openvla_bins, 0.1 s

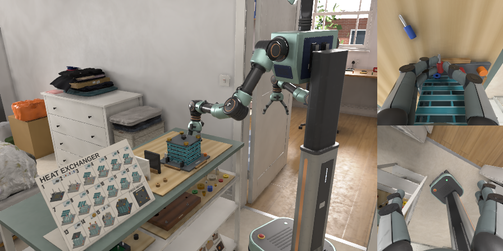R 606 -89 2085, 3 94 33, 99 1 -13, 126, tips 0 -80 143, 12 78 144, -12 79 144. L 30 115 1773, -7 97 23, 76 20 -61, 7, tips 0 13 146, 12 -11 147, -12 -12 147. Base. Camera 759, -3 -94 -33

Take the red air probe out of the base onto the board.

128 128 128 128 128 128 255 128 128 128 128 128 128 128 128 128 128 128 128 128 128 128 0 128 128 128 128 128 128 128 128 128 128 128 128
